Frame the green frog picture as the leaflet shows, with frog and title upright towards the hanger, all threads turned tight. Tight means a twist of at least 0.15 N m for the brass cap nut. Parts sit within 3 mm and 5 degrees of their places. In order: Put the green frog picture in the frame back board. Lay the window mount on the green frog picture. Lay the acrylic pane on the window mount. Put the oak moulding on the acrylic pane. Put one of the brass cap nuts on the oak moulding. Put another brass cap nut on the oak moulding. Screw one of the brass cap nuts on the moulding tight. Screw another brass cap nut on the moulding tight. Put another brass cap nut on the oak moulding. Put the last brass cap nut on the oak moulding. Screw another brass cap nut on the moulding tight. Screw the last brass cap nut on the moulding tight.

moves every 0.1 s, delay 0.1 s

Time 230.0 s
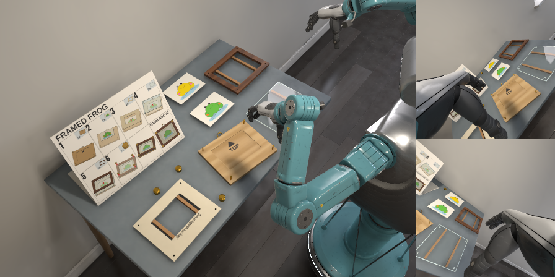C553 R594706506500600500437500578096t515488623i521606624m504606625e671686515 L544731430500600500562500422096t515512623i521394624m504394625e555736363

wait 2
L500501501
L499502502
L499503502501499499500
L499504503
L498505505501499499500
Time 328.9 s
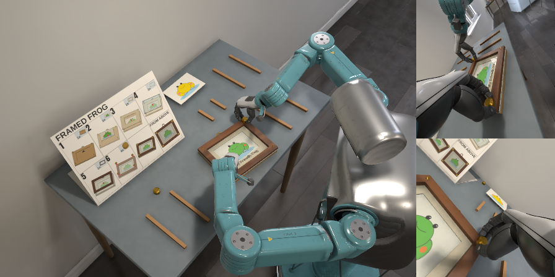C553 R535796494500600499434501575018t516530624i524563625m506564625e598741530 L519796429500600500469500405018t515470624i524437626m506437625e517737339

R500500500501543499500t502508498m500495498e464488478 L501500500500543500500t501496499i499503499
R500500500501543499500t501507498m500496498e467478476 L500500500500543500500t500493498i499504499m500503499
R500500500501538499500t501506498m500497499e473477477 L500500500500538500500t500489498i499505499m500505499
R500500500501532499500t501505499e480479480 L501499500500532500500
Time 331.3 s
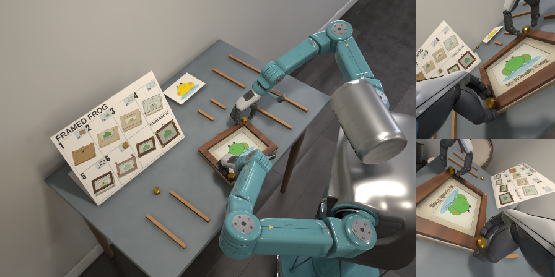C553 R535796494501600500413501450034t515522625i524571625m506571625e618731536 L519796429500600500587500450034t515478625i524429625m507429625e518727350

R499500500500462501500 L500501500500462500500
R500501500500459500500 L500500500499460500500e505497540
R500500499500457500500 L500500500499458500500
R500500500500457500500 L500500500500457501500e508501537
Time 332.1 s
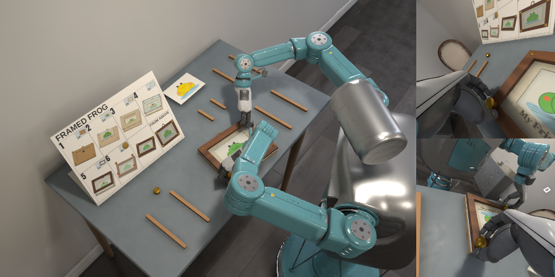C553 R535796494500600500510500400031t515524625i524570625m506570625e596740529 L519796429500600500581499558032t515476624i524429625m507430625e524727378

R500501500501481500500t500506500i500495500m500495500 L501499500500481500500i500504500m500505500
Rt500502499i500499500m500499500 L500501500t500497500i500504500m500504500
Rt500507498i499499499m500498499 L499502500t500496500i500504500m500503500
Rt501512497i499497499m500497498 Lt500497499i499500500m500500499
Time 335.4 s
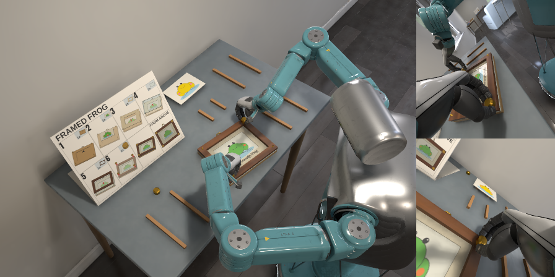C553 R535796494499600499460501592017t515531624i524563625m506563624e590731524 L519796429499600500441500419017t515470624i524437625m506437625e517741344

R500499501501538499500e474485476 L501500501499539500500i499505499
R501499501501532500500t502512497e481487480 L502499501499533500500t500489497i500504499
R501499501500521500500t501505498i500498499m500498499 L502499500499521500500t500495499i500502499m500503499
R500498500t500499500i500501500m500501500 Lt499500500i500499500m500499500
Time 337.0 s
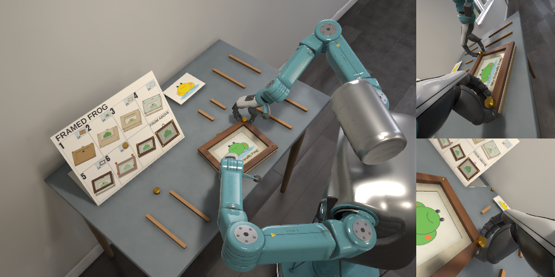C553 R535796494501600500406501533033t515523624i523571625m507571625e611727533 L519796429500600499518499402033t515477624i523429625m506429625e520722338

R500500500499464500500 L500501500500463500500
R500500501499462500500 L499499501501461501500
R500500501500463500500 L499498502501462501500
R500500501500464500500 L499499501501463500500e498501525
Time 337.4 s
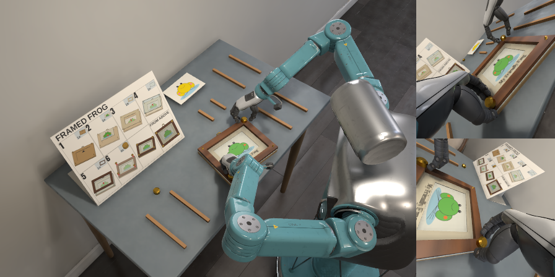C553 R535796494501600500402501479033t515523624i523571625m507571625e618729536 L520796429500600499567499426033t515477624i523429625m506429625e519722344

R499500500500464500500e501510502 L499500500500464500500
R499500500500464501500 L500500500500465500500
R500501500500463500500 L500501501500463500500e502500535
R500500500500460500500 L500501500500460500500
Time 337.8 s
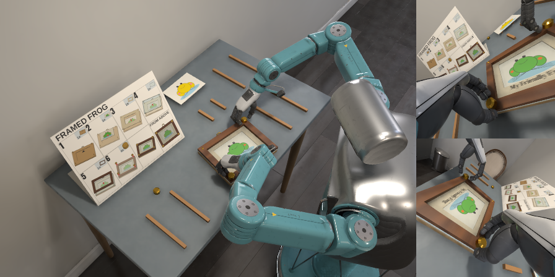C553 R535796494501600501427501432033t515523624i523571625m507571625e616734536 L519796429501600500596499472033t515477624i523429625m506429625e520722357

R500500500499457500500 L500500500500458501500
R500499499499457500500 L501499500500458501500e507504536
R500500499500457500500 L501500500499458500500
R500500499501457501500 L500500500500458500500
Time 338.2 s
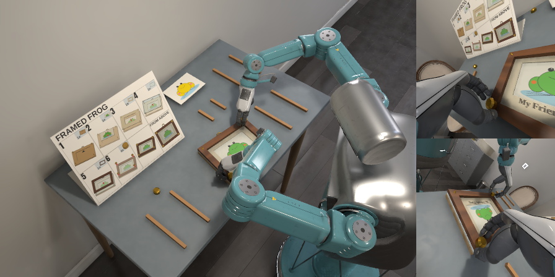C553 R535796494501600500474500403034t515523624i523571625m507571625e604738532 L519796429500600500596500526033t515477624i523429625m506429625e522724372

R500501499500461500500t500505500i500495500m500495500e467501484 L500501500500461500500t500495500i500504500m500504500e508508525
R500500500500467500500 L500500500500467500500e509500522
R500500500501477500500i500495500m500495500 L500500500500478500500t500495500m500504500e508495516
R500501500501490500500t500499500 L500501500500490500500t500496500i500504500m500504500
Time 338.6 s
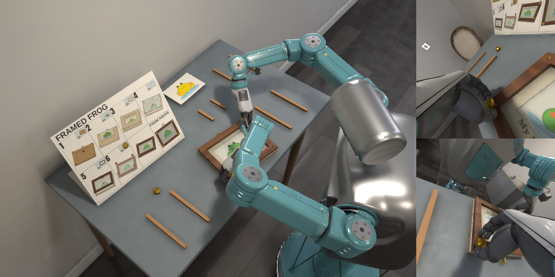C553 R535796494500600500528500404026t515526624i523567626m507567625e592739526 L519796429500600500569500572026t515474624i523432625m506432625e526725381

Rt500503499i500498499m500499499 Lt500496500m500504500
R500501500t501509498i500497499m499497498 Lt500501500i500504500
Rt501516496i499493498m499493497 L500501500500501500500t501497499i500499500m500500499
Lt501491498i500501500m500502499
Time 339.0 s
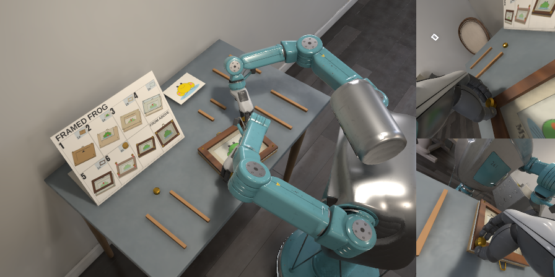C553 R535796494500600500532500405021t515528624i523563625m506564624e592739526 L519796429500600500565500576021t515473625i524436625m506436625e526725382

Rm500496499 Lt502485496i499504499m500504498
Rt502513497i500495499 Lt501485495i499505498m500505498
Rm500496499 Lt501485496i499507498m500506498
Rt502514496i499493498m500495499 L499499499t501486496
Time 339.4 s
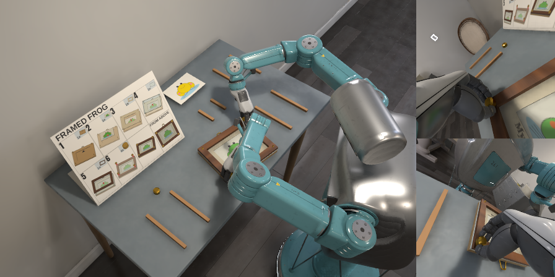C553 R535796494500600500532500405017t515530624i524562625m506562624e592739526 L520796430500600500566500575017t515469624i523436625m506438624e526725382

R500500499500504500500 L499499499500504500500
R500500499500515500500 L499499500500515500500
R500500500500526500500 L500499500500526500500
R500499500500535500500 L500499500500535500500
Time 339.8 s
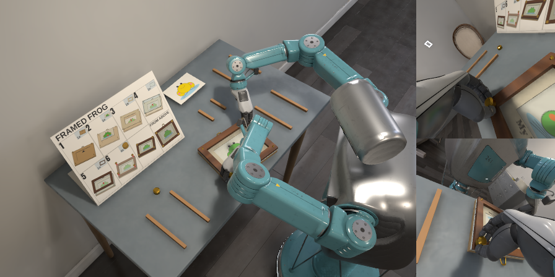C553 R535796494500600500512500401017t516530624i524562625m506562624e596739529 L519796429500600500580500560017t515469624i523436625m506438624e525724379

R500499500500541500500e534494516 L499499500500541500500e495488475
R500500500500543500500 L499499500500542500500
R500500500500543500500 L500499500500542500500
R500500500500542500500 L500499500500542500500t501487496i499505498m500504498e494494465
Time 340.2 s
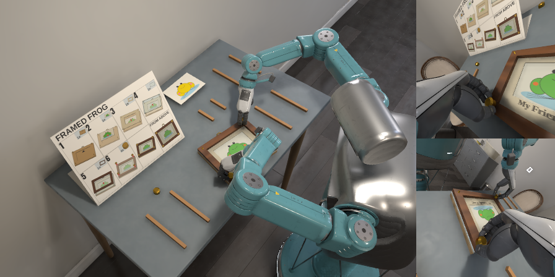C553 R535796494501600501444501417017t516530624i524562625m506562624e611737535 L519796429500600499600500494017t515469624i523436625m506438624e522720367

R500500500500541501500e523489505 L500499500500541499500t501488497
R500500500500540500500 L500499500500539499500
R500500500499538500500 L500499500500538500500t501487496i500507498m500505498
R500500500499537500500e506501501 L500500500500537500500m500506498e499500467
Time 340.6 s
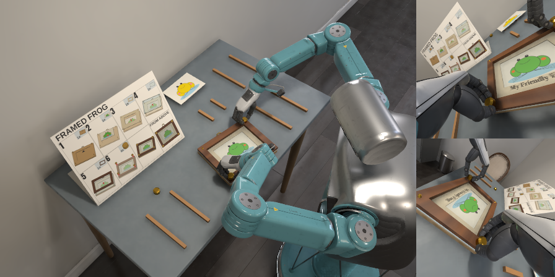C553 R535796494501600500408501461017t515530624i524562625m506562624e619732536 L519796429500600499579500439017t515468624i524436625m506437624e520719351

R500500500500537500500e500510501 L501500500500537499500
R500500500500538500500 L501500500500537499500
R500499500500539500500 L501500500500538499500t501488497i499506499e503495485
R500499500500537500500 L502500500500536499500e506485495
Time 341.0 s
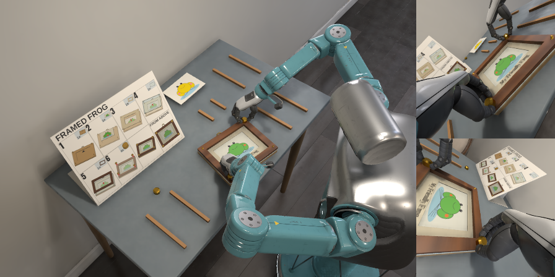C553 R535796494500600500400500509017t515530624i524562625m506562624e617735536 L519796429500600499541499409016t515468624i524436625m506437624e521718341

R499499500500532500500 L501500500500531500500
R499500500500528500500 L501500501500528500500t501490497m500505498e496513494
R499500500501529499500 L500500501500528500500t501492498i499504499m500503499e490538486
R500499500501532499500 L501500501500532500500t502492498i499502499e489551488
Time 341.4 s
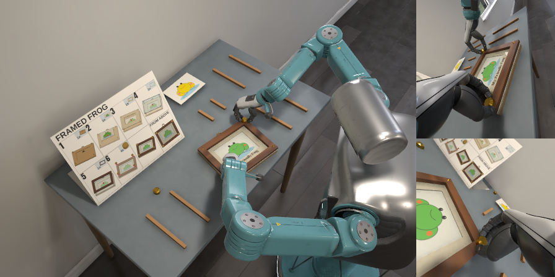C553 R535796494500600500418500557017t515530624i523562625m506562624e607734533 L519796429500600499492499400017t515470624i524437625m506438624e520723338

R500499500500535499500 L501500500500536500500t501493498m500502500e491550498
R500500501500539499500e464494481 L501500500500539499500m500501500
R500500501500542499500t502512496m500494497 L501500500500541499500
R500499500501543499500e466498478 L501500500500543500500t501491498m500503499
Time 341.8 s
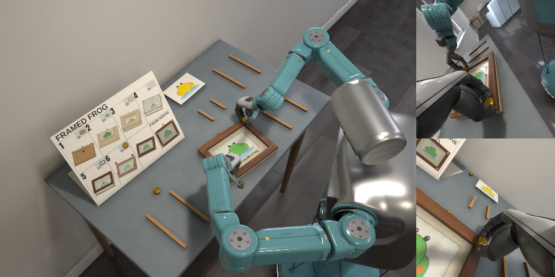C553 R535796494499600499456500590017t515530624i524562625m506562624e593732526 L519796429500600500445500417018t515470624i524436625m506438625e517739342

R500500500500542499500e469492476 L501500500499543500500t501490497i499504499m500504498
R500499500500537499500e475486477 L502499500499538500500
R500499500500531499500t502511498i499495499m500496499e481483479 L502499500499531500500t500492498m500503499
R500498499500519499500t501504499i500498499m500498499 L501499499499518500500t500497499i500501500m500501500
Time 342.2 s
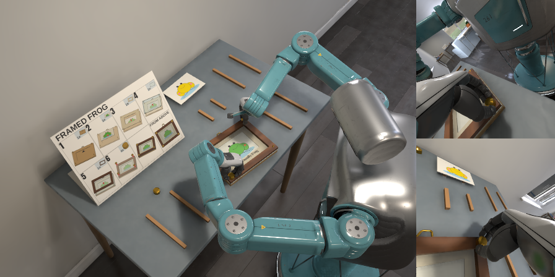C553 R534796494499600499509501600017t515530624i523562625m506562624e582727517 L519796430500600501409501458017t516469624i523436625m506438624e517743356

R500497499500506499500t500499500i500501500m500501500 L501498499499505501500t500501500i500499500m500499500
R501498500500491499500i500501500m500501500 L501498499499491501500t500501500i500499500m500499500
R501498500500478499500t500498500i500501500m500501500 L500499499500478500500t500501500i500498500m500498500
R501499500500468500500t500498500i500502500m500502500 L500499499500468500500t500502500i500497500m500497500
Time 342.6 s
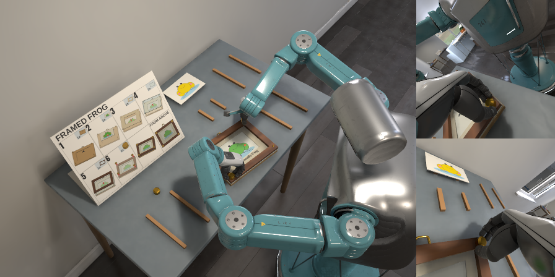C553 R535796494500600499498501600021t515528624i524564625m506564625e584726518 L519796430500600500414500448021t516472624i523434625m506436625e517743353

R500500500500461500500t500495500i500506500m500505500e524494517 L500500500500461500500t500505500i500495500m500494500e500489467
R500501500500458500500i500506500m500506500 L500500500500458500500t499506500m500494500
R500500500500458500500 L500500499500458500500
R501500500500460500500m500503501e534501520 L500500500500460500500e505474480
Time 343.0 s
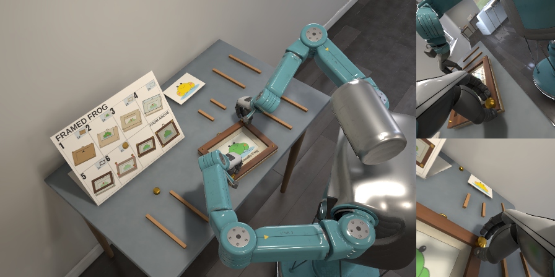C553 R534796494500600500435500576032t515523624i524570625m506570625e595725526 L519796429500600499466499406033t515478624i523430625m506429625e517737339

R501500500500463500500i500501501 L500500500500463500500e506465491
R500500500500466500500 L500499500501465500500i500499500
R500500501499469500500i500501500 L500499500501468500500e508463505
R500500501499470500500 L500500500500469500500
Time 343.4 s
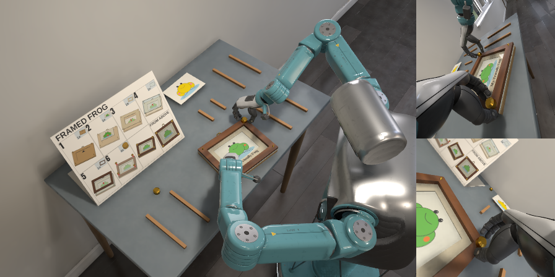C553 R535796494501600500407501535033t515523624i524571625m506571625e609727533 L519796429500600499515499401034t515478624i523429625m506429625e520722338

R500500500500467500500 L500500500500467500500
R500500500500464500500 L500500500500463500500
R500500500500463500500e518509506 L499499501501462500500
R500500501500463500500 L499499501501463500500
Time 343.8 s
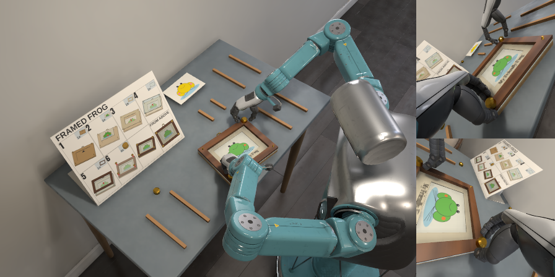C553 R535796494501600500401501490034t515523624i524571625m506571625e618730536 L519796429500600499559499419034t515478624i523429625m506429625e520720343

R500500501500464500500 L500500501501464500500e499500527
R499499501500465500500e499508501 L500500501500464500500
R500500500500464500500 L500500500500464500500
R501502500499462500500 L500500500500462500500
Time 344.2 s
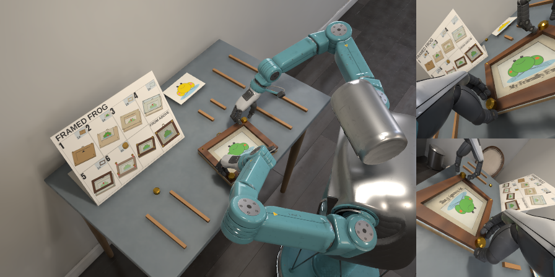C553 R535796494501600501420501440034t515523624i524571625m506571625e617733536 L519796429501600500592499461034t515478624i523429625m506429625e520720355

R500500499499459500500 L500500500500460501500e505500538
R500500499500457500500 L501500501500458500500
R500500499500457500500 L500500501500458500500
R500500500500457500500 L500501500499458500500
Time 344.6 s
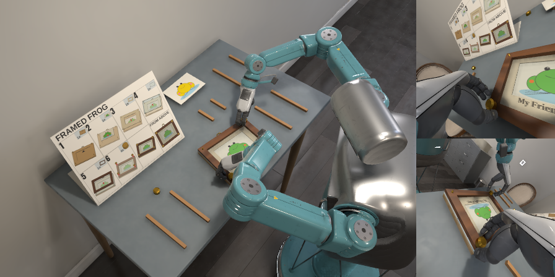C553 R535796494501600500470500405034t515523624i524572625m506571625e607737533 L519796430500600501598499522034t515478624i523429625m506429625e522722370

R500500500500457501500i500499500m500499500e465503484 L500500500499458500500t500499500e507508530
R500500500500462500500t500503501i500495500m500495500 L500500500500462500500t500495500i500504500m500504500
R499500500501469500500 L500500500500469500500e506505517
R499501500501480500500t500504500i500495500m500495500 L500501500500481500500t500495500i500504500m500504500e506498512
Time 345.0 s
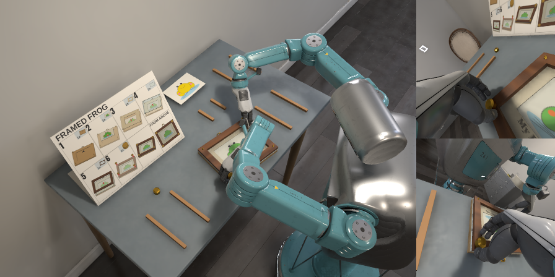C553 R535796494500600500526500403028t515525625i524568625m506567625e593739527 L519796429501600500571499571028t515474624i523432625m506432625e525726380

R500501500t500505500i500495500m500495500 L500501500500492501500t500496500i500504500m500504500
R501501500t500501500i499500500m500499500 Lt500496500i500504500m500504500e502496502
Rt501506499i500498500m500498499 Lt500500499i500501500m500501500
Rt501511497i499496499m500496498 Lt500496499
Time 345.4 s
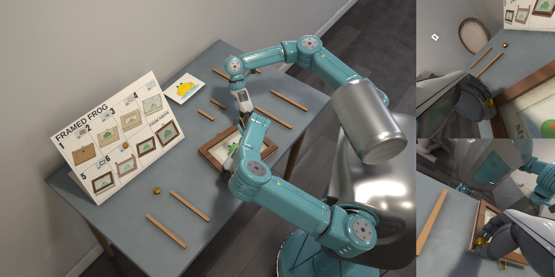C553 R535796494500600500532500405022t515528624i523565625m506564625e592739526 L519796429500600500565500576021t515472625i523436625m506436625e526724382

Rt502516495i499493498m500493497 Lt501490497i500502499m500503498
Lt501484496i499505499m500506498
Rt502514496i499494498m500493498 Li499505499
Li500505499m499506498
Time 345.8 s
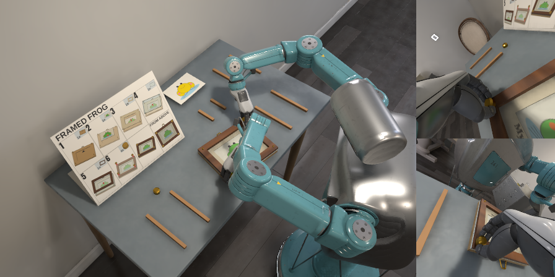C553 R535796494500600500532500405017t515530624i523563625m506562625e592739526 L519796430500600500565500576017t516469624i523437625m506437625e526724382

Lt501486496
Lm500507498
Lm500506498
hold
Rt501512497i500495499m500494498
hold
Lt500487497i499504499
R500499499500503500500t501510498i499496499m499495498 L500500499500504500500
R500499499500514500500t501509498 L500500499500514500500t500488496m500505498
R500499500500525500500t501509498i499497499m500496498 L500499500500525500500t500489496i499503499
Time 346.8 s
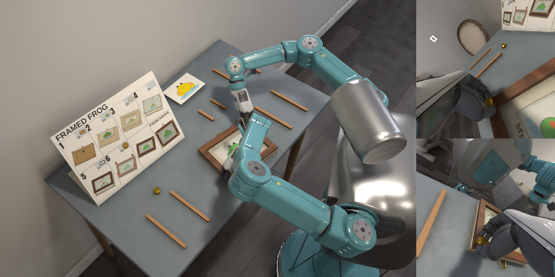C553 R535796494500600501523501403018t515530624i524563625m506562625e594739527 L519796430500600500572500569017t516469624i524437625m506437625e526723381

R501499500500534500500t501508498i500498499m500497499e529496516 L499499500500535500500t500490497m500504498e497488481
R500499500500540500500t501507498 L499500500500541500500
R500499500500542500500 L500499499500542500500t500487496i500504499m500505498
R500499500499543501500m500496498e534493512 L500499500500542500500t500486496e494491467
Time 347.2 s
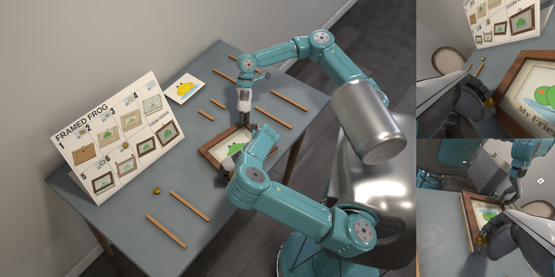C553 R535796494501600501468501405018t515530624i524563625m506563625e607738534 L519796429500600500598500519017t516469624i523437625m506437624e523719371

R500499500499543501500t501508498i499497499 L499500500500542500500m500506498
R500499500500542500500t501510498i499496499m500495498 L499500500500542500500t500485496i499505499
R500499500500540500500t501510497i499495499 L499499500500540499500t500486496e496498463
R500499500499538500500t501511497m500494498 L499499500500538500500
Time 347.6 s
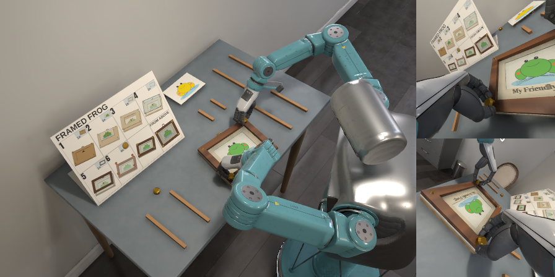C553 R535796494501600501418501442018t515530624i524563625m506563625e618733536 L519796429500600500591500458017t516469624i523438625m506437625e521717356

R500500499499537500500t501510497e506499501 L499500500500537500500
R500500499500537500500i499496499e501507501 L500500500500537499500t500488497
R500499500500538500500t502509498m500495498 L500500500500538499500t500489497i500504498m500505498
R499499501500539500500t503508498i499497499 L500500500500538499500t500490497e504494484
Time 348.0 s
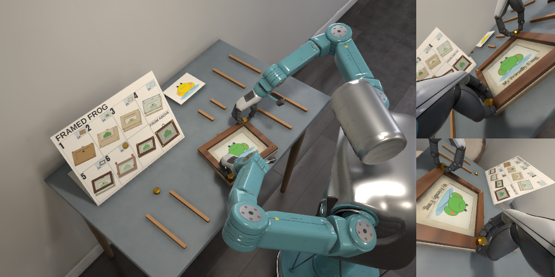C553 R535796494501600500400501494018t514530624i524563625m506563625e618734536 L519796429500600499554499416017t515469624i523438625m506437625e521718343

R499499500500537501500 L500500500500536499500t500491497i500503499e506486497
R499499500500532501500t502508498 L500500500500531500500t500490497i499503499
R500499501500528500500m500496498 L500499501501527501500t500487496i499505499m500506498e497510493
R500499500501527499500 L500499501501527500500t501486496m500507498e490534488
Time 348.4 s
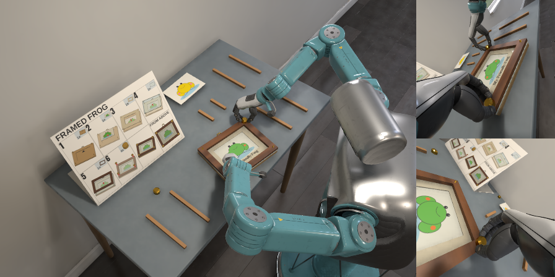C553 R535796494500600499409500541018t515530624i524563625m507563625e610734534 L519796429500600499510499401017t515469624i524438624m506437625e522716341

R499499500501530499500 L500500501500531500500e488549487
R499499500500534499500m499494498 L500499500500535500500e490552494
R500499500500538500500t502509498e465493481 L501499500500538500500
R500499500501541499500 L501500500500541499500t499488497i499504499m500505498
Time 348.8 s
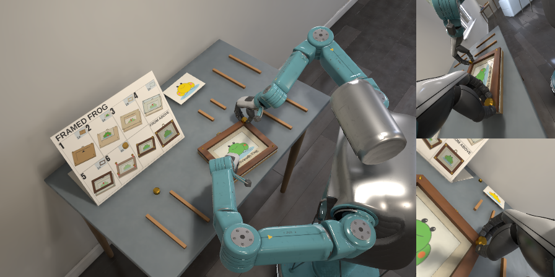C553 R535796494499600499439501580018t515530624i524563625m506563625e597732529 L519796429499600500461499408017t516469624i524438625m507437625e517735339

R500499500501543499500e465499478 L501500500500543499500t499489497i499503499
R501500500500543499500e468494476 L501499500500543500500t499490497m500504498
R501499500500539499500t501508498e474487477 L501499500500539500500
R501499500501532499500t501507498i500497499m500495498e480484479 L501499500499532500500t500492498i500502499m499504499
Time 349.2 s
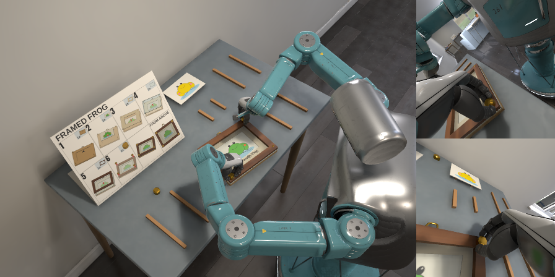C553 R534796494499600499496501600018t515530624i524563625m506563625e584729520 L519796429500600501415501447017t516469624i523437625m507437625e516742352

R501499500501520499500t500503499i500499500m500498499e487489485 L502499500499520501500t500496499i500501499m500502499
R501498500t499500500i500501500m500501500 L502498500t500501500i499500500m501500500
R501498500500494500500t500499500m500501500 L501498500499494500500i500499500m501499500
R501498500500481500500t500499500i500502500m500502500 L501498500499481500500t500501500i500498500m500498500
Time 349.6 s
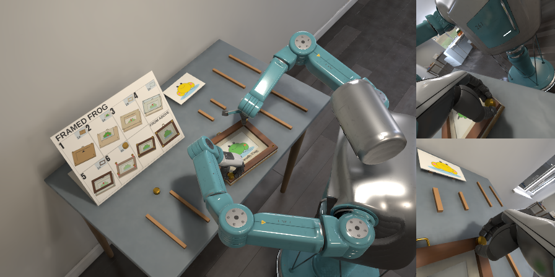C553 R535796494499600500506500600021t515529624i524565625m506564625e582726517 L519796430500600500411500455021t516472624i523437625m507436625e517742356

R500499500500469500500t500498500i500502500m500502500e516493512 L500500499500470501500t500501500i500497500m500497500
R500500500500462500500t500497500i500504500m500504500 L500500499500462501500t500503500i500496501m500496500
R500500500500458500500t500494500i500505500m500506500 L500500500500458500500t500505500i500495501m500494500e502486467
R501500500500458500500 L500500500500458500500i500495500
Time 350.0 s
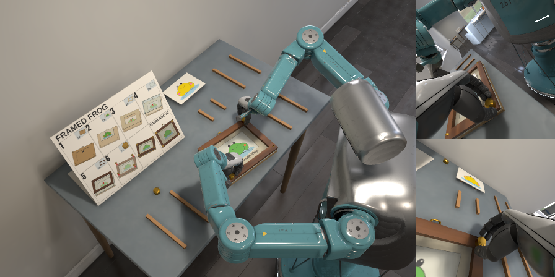C553 R535796494500600500458500591028t515525624i524569625m506569625e591724523 L519796430499600499443499418028t516475624i523432625m507431625e517739343

R501500500500460500500t500497500 L500500500501460500500e505475479
R500500500500463500500i500501500 L500500500501462500500m499499500e507464488
R500500500499465500500 L500500500500465500500
R500500500499468500500m501500500 L501499500500468500500e508462505
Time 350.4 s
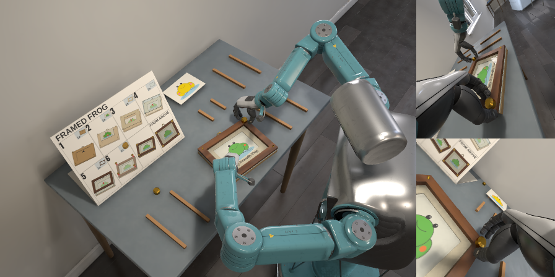C553 R535796494500600500415500553034t515522624i524571625m506571625e605726531 L519796429499600499496499400034t515477624i523429625m506429625e519725338

R500500501500470500500e527504511 L501500500501470499500
R500500501500469500500 L500500500500469499500
R500499500499466500500 L500499500500465500500
R501501500499463500500e519510506 L499499501501462501500
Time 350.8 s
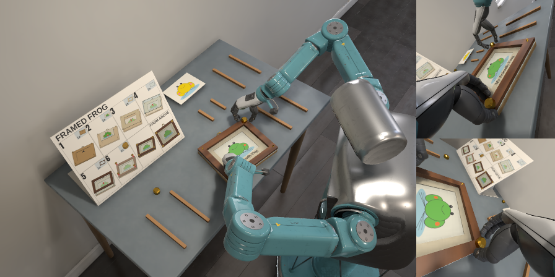C553 R535796494501600500400501508034t515522624i524571625m507571625e616728535 L520796429500600499542499409034t515478624i523429625m506429625e521718341

R500501500500463500500 L498499501501462501500
R500500501500464500500 L499500501501463500500e499499526
R499499501500465500500e500506501 L500500501500464500500
R499500501500465501500e494518501 L501499500500465500500
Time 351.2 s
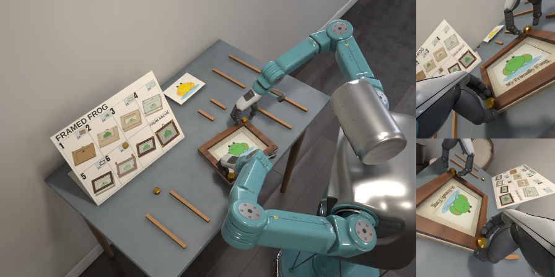C553 R535795494501600500414501449034t515522624i524571625m507571625e619731536 L519796429500600500587500451034t515478624i523429625m506429625e520718351

R500501500500463500500 L500500500500463500500
R501500500500460500500 L499500500500460500500
R500499499500457500500 L500500500500459500500e506504538
R500500499500457500500 L501501500500458500500
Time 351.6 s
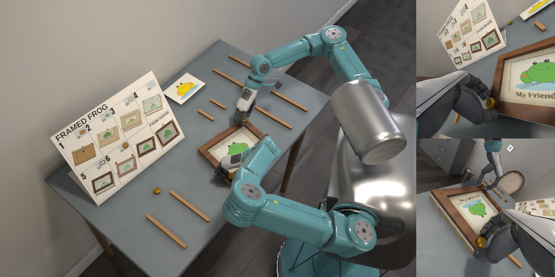C553 R535795494501600500458501409034t515522624i524571625m507571625e611737535 L519796429500600500600499509034t515478624i523429625m506429625e522719366

R500500499500457500500 L501500501500458500500
R500501500500457500500 L500500500499458500500e507510530
R499500500500460500500t500505500i500495500m500495500 L500500500499461500500t500494500i500504500m500504500
R500500500500466500500 L500500500500466500500
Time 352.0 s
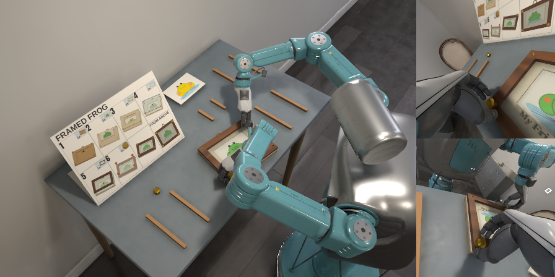C553 R535795494500600500511500401032t515523624i524570625m507570626e597740529 L519796429501600500580499559032t516476624i523430625m506429625e525724378

R500501499501476500500t500505500i500495500m500494500 L500500500500476501500m500504500
R500501500501489500500t500504500i500495500m500495500 L500501500500489501500t500496500i500503500m500504500
R500501500t500501500i500499500m500499500 L500502500500498500500t500501500i500503500m500504500
R500501500t500505499i499499500m499499499 Li500503500m500504500
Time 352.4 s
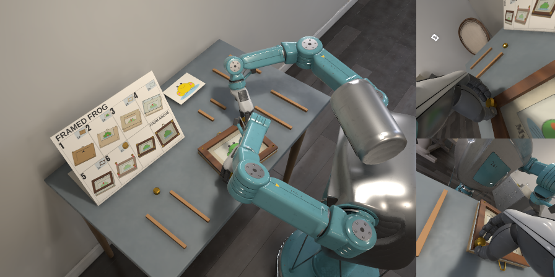C553 R535796494500600500533500405022t515527625i524564625m507564626e592741526 L519796429500600500565500576022t515472625i523434625m506435625e526726381

Rt501510497i499497499m499496498 Lt500498499i500499500m501500500
Rt501515495i499494498m499494497 Lt500491498i500501500m500501499
Rm500495498 Lt501485496i500504499m500504498
Rt501514496i499493498m500494498 Lt501483496i499506499m499506498
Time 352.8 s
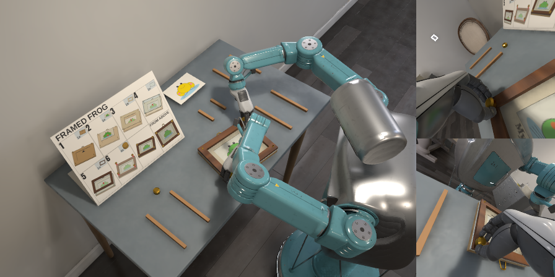C553 R535796494500600500532500405017t515530623i523563625m506562624e592741526 L520796430500600500566500575018t515469624i524436625m506437624e526726381

Li499505498
Li499506498m500505498
R500500499500505500500 L499499500500505500500
R500500499500516500500 L499499500500516500500t502487496e499491493
R500500500500527500500e523496513 L499499500500527500500
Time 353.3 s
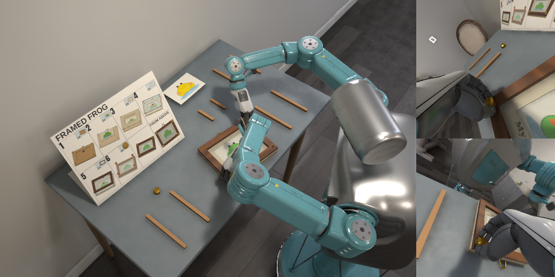C553 R535796494500600500522500402017t515530624i523562625m506562624e594741528 L519796430501600500573500568017t515469624i523436625m506438624e525725380

R500500500500536500500 L499499500500536500500m500504499
R500500500500541500500 L499499500500541500500t501490497i500505499m500503499
R500500500500542500500e536495514 L500499500500542500500t501489497m500504499
R500500500500543500500 L500499500500542500500
